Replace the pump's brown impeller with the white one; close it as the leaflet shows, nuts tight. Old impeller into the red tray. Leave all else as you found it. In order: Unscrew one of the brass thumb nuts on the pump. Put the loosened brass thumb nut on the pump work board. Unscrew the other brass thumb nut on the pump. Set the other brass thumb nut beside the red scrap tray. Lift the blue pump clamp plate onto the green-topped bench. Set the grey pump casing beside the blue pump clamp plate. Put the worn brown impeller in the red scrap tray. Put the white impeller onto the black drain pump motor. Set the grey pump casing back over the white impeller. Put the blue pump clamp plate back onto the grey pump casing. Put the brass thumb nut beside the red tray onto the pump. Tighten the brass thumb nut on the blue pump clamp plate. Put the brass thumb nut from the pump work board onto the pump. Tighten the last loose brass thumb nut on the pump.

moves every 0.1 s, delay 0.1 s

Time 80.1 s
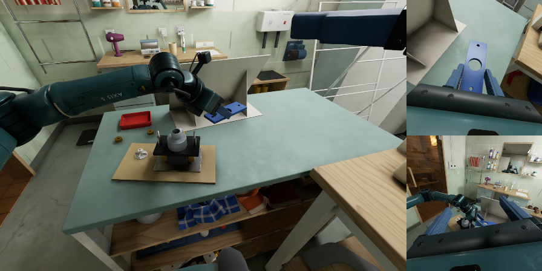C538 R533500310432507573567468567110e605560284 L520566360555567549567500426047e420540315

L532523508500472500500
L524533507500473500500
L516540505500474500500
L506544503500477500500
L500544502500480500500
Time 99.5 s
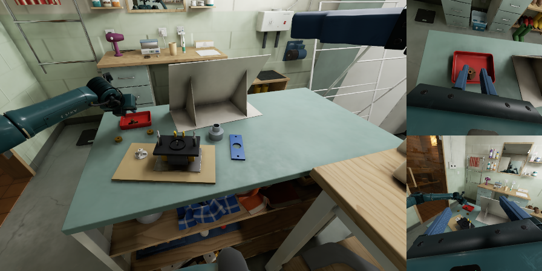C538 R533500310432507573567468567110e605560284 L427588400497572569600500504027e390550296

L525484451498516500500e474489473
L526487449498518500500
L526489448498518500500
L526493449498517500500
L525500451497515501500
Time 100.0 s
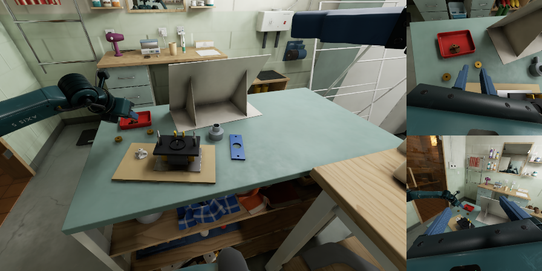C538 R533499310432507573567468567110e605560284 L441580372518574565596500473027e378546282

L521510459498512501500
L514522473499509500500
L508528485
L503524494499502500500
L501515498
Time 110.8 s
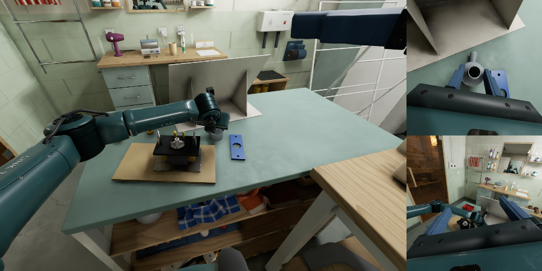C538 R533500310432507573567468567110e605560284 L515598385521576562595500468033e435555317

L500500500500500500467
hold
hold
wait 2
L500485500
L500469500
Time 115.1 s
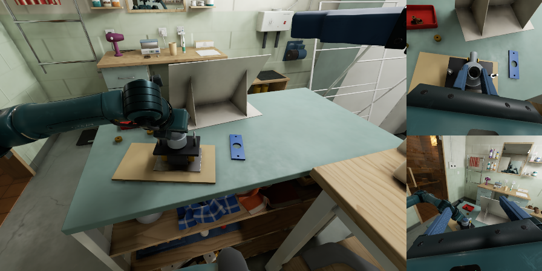C538 R533499310432507573567468567110e605560284 L481577351510576564599500484029e401545305

L500508500
L500508500
hold
hold
hold
L500502500500500500535
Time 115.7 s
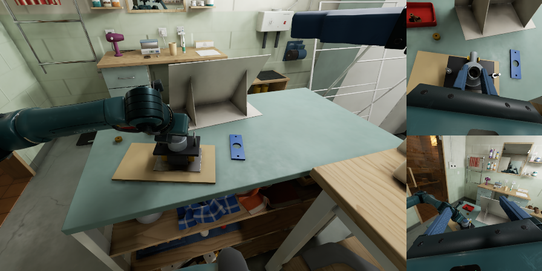C538 R533499310432507573567468567110e605560284 L481579352511576565599500484029e401547305

hold
hold
hold
hold
hold
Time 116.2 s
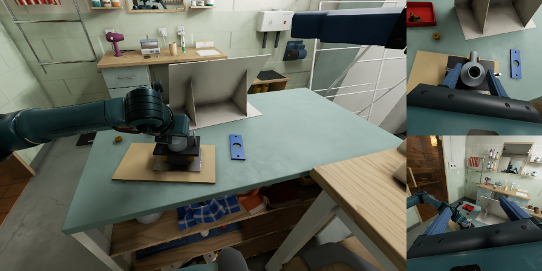C538 R533499310432507573567468567110e605560284 L481579352511575565599500484064e401547305

hold
hold
L500495500
L500486500
L503477501e505486504
L508470502e509481507
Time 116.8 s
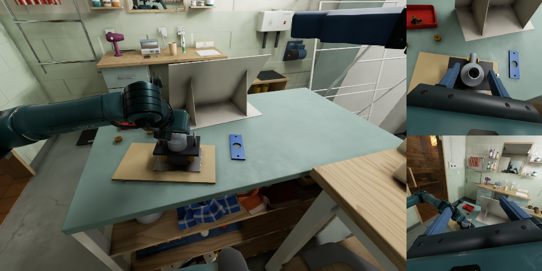C538 R533499310432507573567468567110e605560284 L481573352511575565599500484064e401543306

L522474505
L541485510502499500500
L553496512502498500500
L557499513503499499500
L556501513504499499500
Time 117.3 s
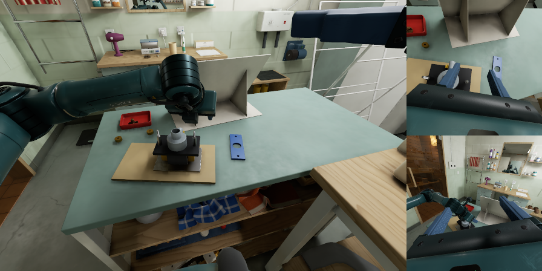C538 R533499310432507573568468567110e605560284 L503566357509574567599500486064e423539316

L554504513504498499500
L550511512
L543520510503499499500
L533527508503499499500
L524533506503499499500
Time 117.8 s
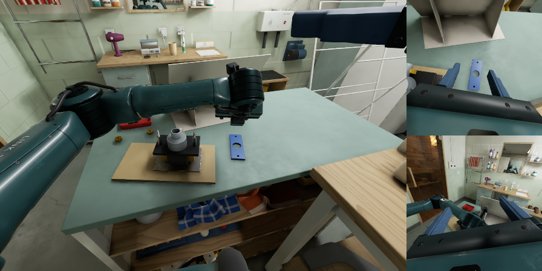C538 R533499310432507573567468567110e605560284 L529574363508570571599500489064e449542319

L514536504
L506536502502500500500
L502535501
L501534500501500500500
L500529500e501511498
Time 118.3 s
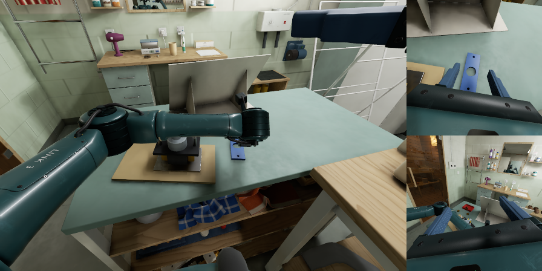C538 R533499310432507573567468567110e605560284 L533593364507568573599500490064e453552317

L500521500
L500512500
L500506500
hold
hold
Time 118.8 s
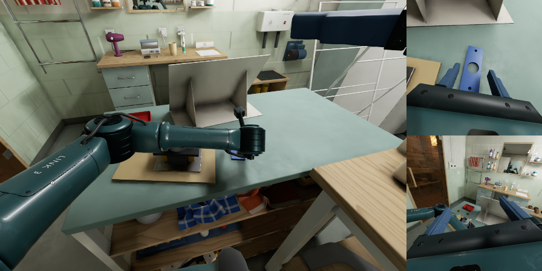C538 R533500310432507573567468567110e605560284 L533600364508567573599500490064e453555317

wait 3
L500507500
L500514500
L500516500
L500514500
L500509500
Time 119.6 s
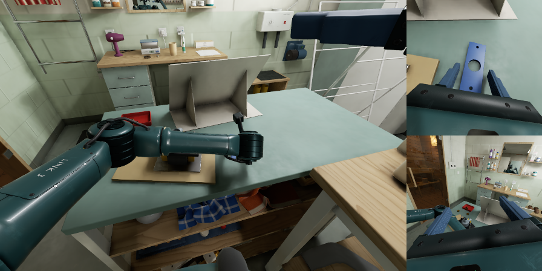C538 R533500310432507573567468567110e605560284 L533606364508568573599500490064e454558316

L500503500
hold
hold
L500500500500500500460
L500500500500500500460
L500500500500500500460
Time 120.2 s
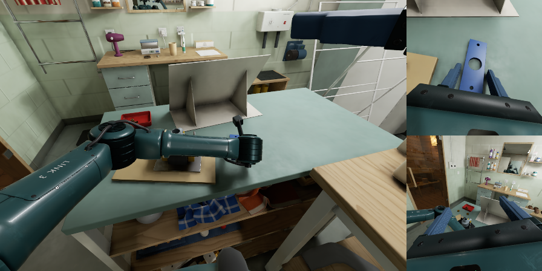C538 R533500310432507573567468567110e605560284 L533607364508567573599500490049e454559316

L500500500500500500460
L500500500500500500490
L500500500500500500490
L500500500500500500490
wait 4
L500484500
L500467500500501500500
L502455500500508500500
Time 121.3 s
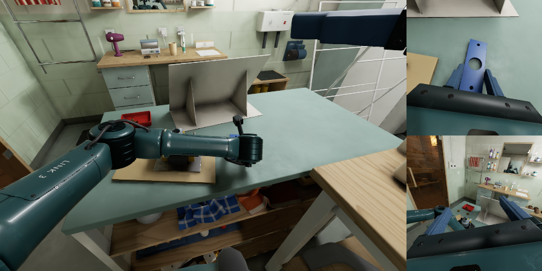C538 R533500310432507573567468567110e605560284 L533602364508567573599500489047e453555317

L502451499500515500500
L500449499501521499500
L496451498501525499500
L487455496500527500500
L478463493500528500500e448481494
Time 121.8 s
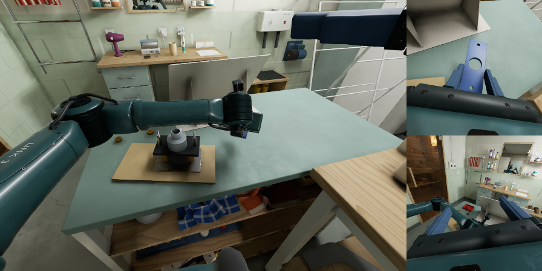C538 R533500310432507573567468567110e605560284 L532576363533567566589500455047e435543318

L469473492500528500500
L464483491500528500500
L460492491500529500500
L458498490500529500500
L456500490500528500500
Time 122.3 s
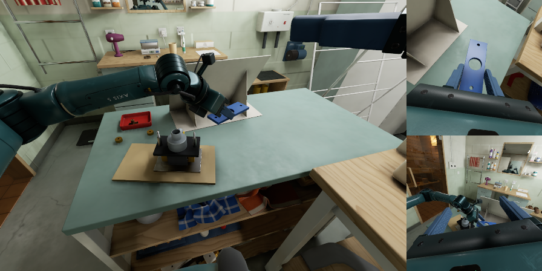C538 R533500310432507573567468567110e605561283 L513566358562568539553500415047e406541309

L454501490500528500500
L450501489500528500500
L447502488500527500500
L451506489500522500500
L459511491499516500500
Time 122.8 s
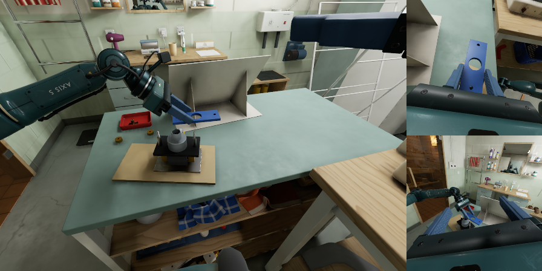C538 R533500310432507573567468567110e605561283 L486566352574567504505501400047e392547298

L475517495499509500500
L489519498
L497513500
hold
hold
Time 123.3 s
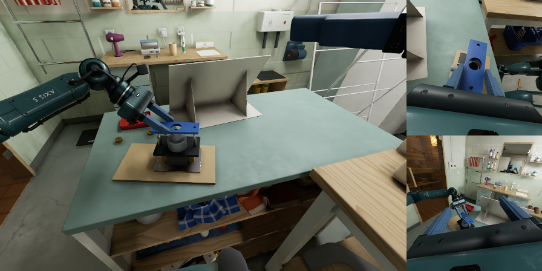C538 R533500310432507573567468567110e605561283 L477572350574567495493500400047e389550295

hold
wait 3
L499503499500499500500
L499507499
L499509500
L500508500
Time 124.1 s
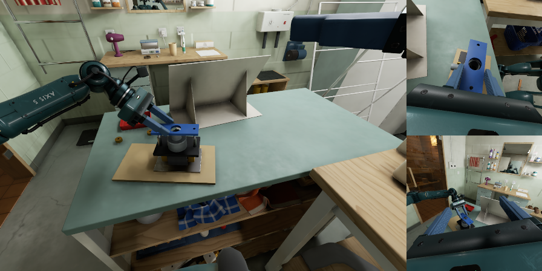C538 R533500310432507573567468567110e605561284 L477575350574567496494500400047e389550294

L500505500
hold
hold
hold
L500504500
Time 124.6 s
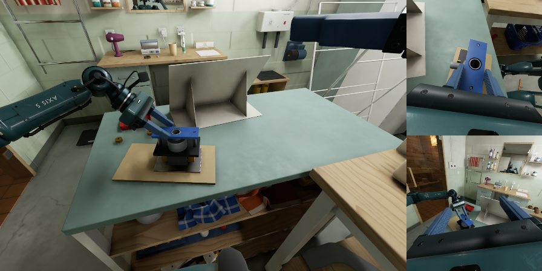C538 R533500310432507573567468567110e605561283 L477577350574567496494500400047e389551294

L500509500
L500511500
L500510500
L500506500
hold
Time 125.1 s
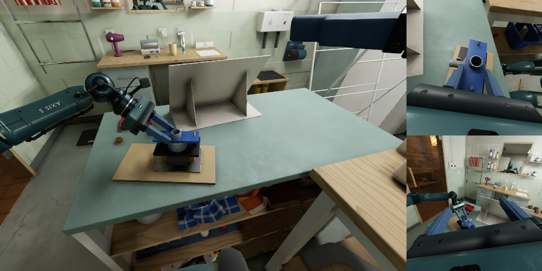C538 R533500310432507573567468567110e605561284 L477580350574567496494500400047e388553294

hold
L500504500500500500512
hold
hold
L500499500500500500500
L500497500
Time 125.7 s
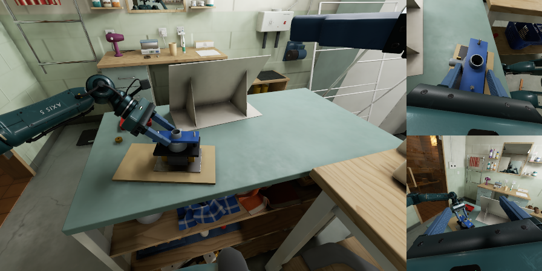C538 R533500310432507573567468567110e605561283 L477581350574567496494500400059e388553294

L500490500
L500482500499499501500
L497473504496496503500
L493469510491491505500
L483479524482480510500
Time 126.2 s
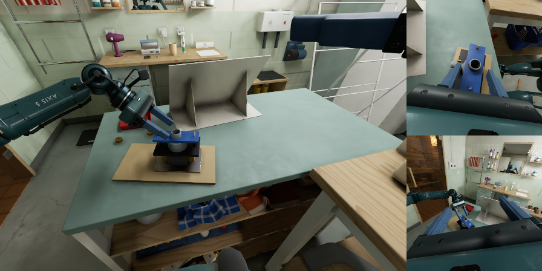C538 R533500310432507573567468567110e605561284 L476572352572569496499496400059e390548296

L474492537474470515500
L470499541472464518500
L472502538473462519500
L473505535476459519500e528477518
L474508534479457519500
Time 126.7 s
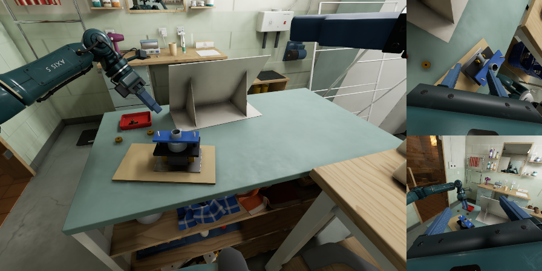C538 R533500310432507573568468567110e605561284 L462568371550587497561462430059e403536307

L474514533482455519500
L476522530486455519500
L480530525489455519500
L484535519492457518500
L489538512495463515500
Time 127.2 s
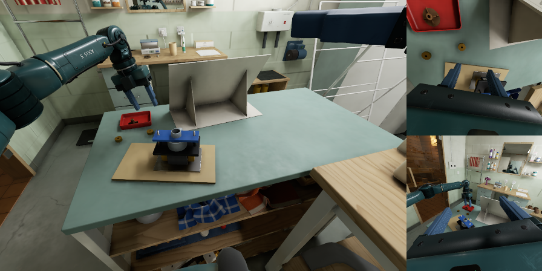C538 R533499310432507573567468567110e605560284 L449578386517598499598483513059e421533315

L493538506498470512500
L495536503499477509500
L498532501500484506500
L499525500501491504500
L500518500
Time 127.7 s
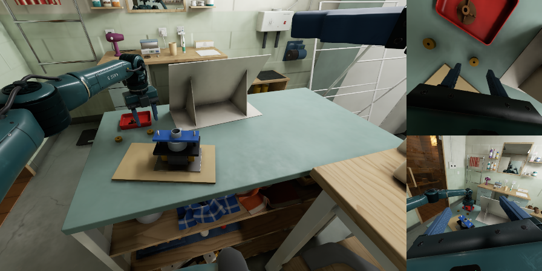C538 R533499310432507573567468567110e605560284 L446597389499600500583501556059e425540316

L500509501500500500500
L500503500
hold
hold
hold
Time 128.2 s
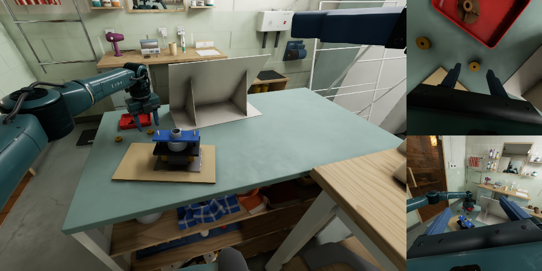C538 R533499310432507573567468567110e605560284 L446601389499600500582501557059e425541316

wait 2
L500507500500500500481
L500514500
L501517500
L501514500
L500509499
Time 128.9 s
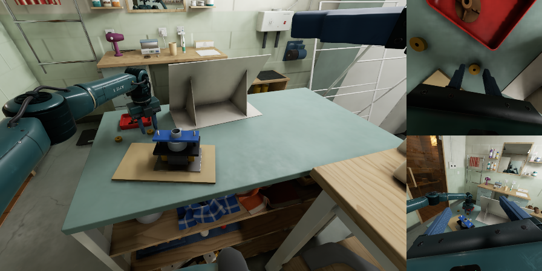C538 R533499310432507573567468567110e605560284 L446606389499600500582501557040e426544317

L500503500
hold
hold
L500500500500500500460
hold
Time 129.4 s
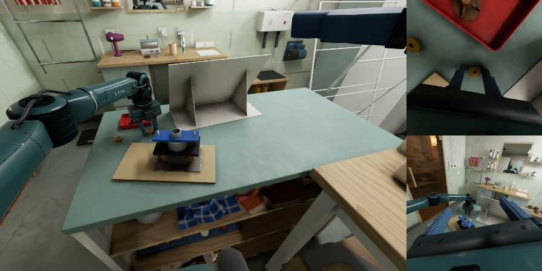C538 R533499310432507573567468567110e605560284 L446608389499600500582501557035e426544317

hold
hold
hold
hold
L500484500
L500468500500498500500
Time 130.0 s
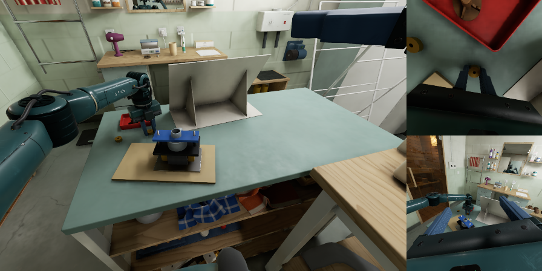C538 R533499310432507573567468567110e605560284 L446607389499600500582501557025e425543316

L500458500500492500500
L500455499500485500500
L502452497500479500500
L504452493500474499500
L508455485499470499500
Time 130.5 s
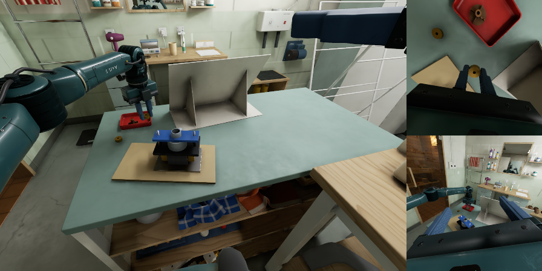C538 R533499310432507573567468567110e605560284 L447583388499600501565500576025e424531315

L514459475499467500500
L521469463500465500500e474481488
L525481454500464500500e471485485
L527492449499465499500
L527499449498469499500
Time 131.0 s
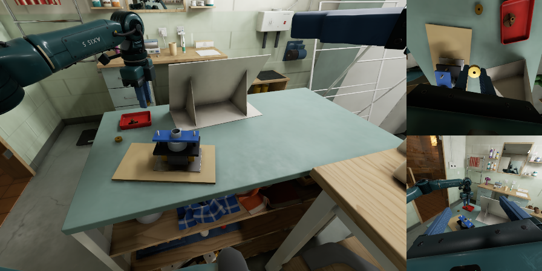C538 R533500310431507572567468567110e605560284 L457566370498600502506499600025e410522309

L524505455498476499500
L520510466499484500500
L513515479499491500500
L505517491
L501512498
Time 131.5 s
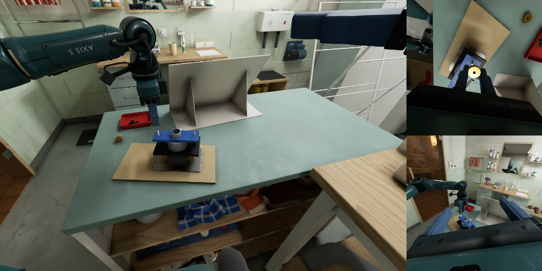C538 R533500310432507573567468567110e605560284 L467571351499600500472499596025e406523307

hold
hold
hold
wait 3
L500503500
L500507500
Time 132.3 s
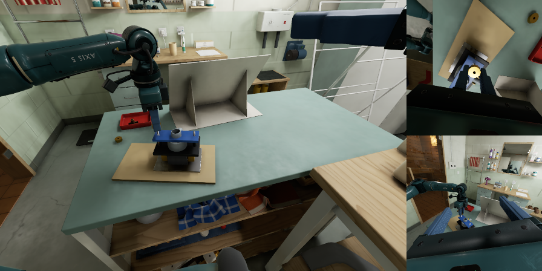C538 R533500310432507573567468567110e605560284 L467573351499600500473500596025e406524307

L500509500
L500508500
L500505500
L500502500
hold
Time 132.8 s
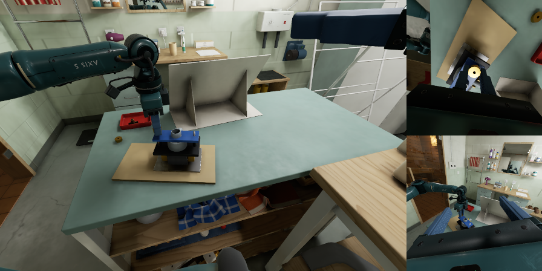C538 R533500310432507573567468567110e605560284 L467577351499600500473500596025e406526307

hold
L500503500
L500506500500504500500
L500505500500525500500
L500502500500547500500
L500502500500556500500
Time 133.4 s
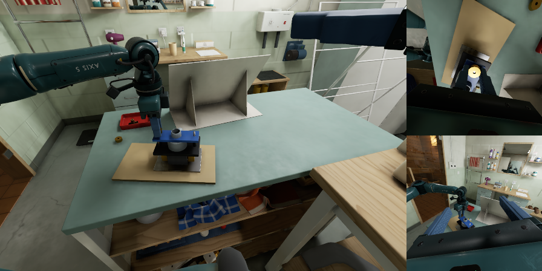C538 R533500310432507573567468567110e605560284 L467578351499600500509500600025e405527307

L500502500500558500500e498502499
L500502500500560500500
L500502500500560500500
L500502500500559500500
L500502500500559500500
